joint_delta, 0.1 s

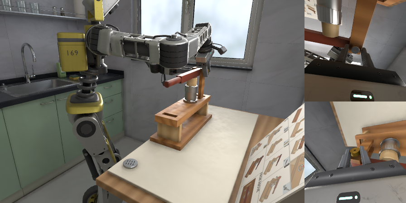R joints 79 55 -68 102 -98 75 97, 527 -205 266, 39 30 -87, -67 -55 -50, 29. L joints 79 19 -105 106 -31 -42 -70, 476 -139 263, 63 -78 -1, 78 63 1, 38. Torso joints 452. Camera -14 -1004 421, 30 90 -31, 95 -31 1

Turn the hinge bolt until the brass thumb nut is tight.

R500500500501500499500472 L417516589498520547664500
